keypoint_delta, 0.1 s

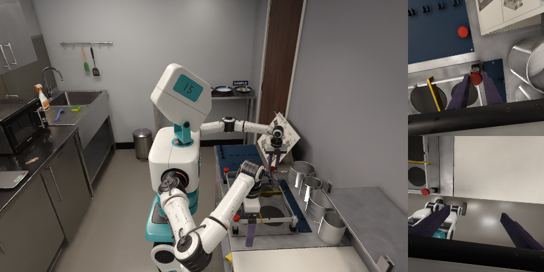R 153 736 653, 0 100 0, -2 0 -100, 128. L 433 935 1307, 0 100 0, 100 0 1, 31. Base. Camera 1046, 0 47 88, 100 1 0

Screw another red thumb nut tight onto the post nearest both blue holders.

L500500500468500490533500510
